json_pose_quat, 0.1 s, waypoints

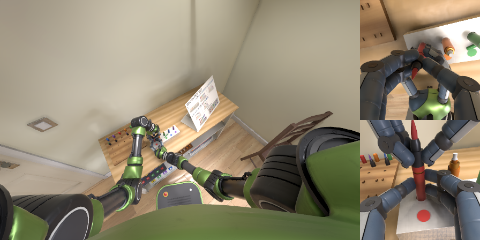R 500 130 66, 91 39 -11, 40 -92 0, 8, tips 0 -13 145, 12 12 146, -12 12 146. L 506 128 110, -1 14 -99, 14 -98 -14, 3, tips 0 10 144, 12 -10 146, -12 -10 146. Base. Camera 102 -10 939, 54 -8 -84, -15 -99 0
{"right": {"position": [0.500, 0.130, 0.066], "rotation": [0.136, -0.731, -0.150, -0.652], "gripper": 0.008, "thumb": [0.000, -0.013, 0.145], "index": [0.012, 0.012, 0.146], "middle": [-0.012, 0.012, 0.146]}, "left": {"position": [0.506, 0.128, 0.110], "rotation": [0.070, -0.995, -0.069, 0.002], "gripper": 0.003, "thumb": [0.000, 0.010, 0.144], "index": [0.012, -0.010, 0.146], "middle": [-0.012, -0.010, 0.146]}, "base": [0.000, 0.000, 0.000]}

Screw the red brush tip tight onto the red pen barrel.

{"right": {"position": [0.499, 0.131, 0.066], "gripper": 0.000, "thumb": [0.000, 0.010, 0.133], "index": [0.012, -0.009, 0.136], "middle": [-0.012, -0.008, 0.136]}, "left": {"position": [0.504, 0.128, 0.111], "rotation": [0.063, -0.966, 0.249, -0.014], "gripper": 0.000, "thumb": [0.000, 0.005, 0.142], "index": [0.012, -0.005, 0.144], "middle": [-0.012, -0.006, 0.144]}}
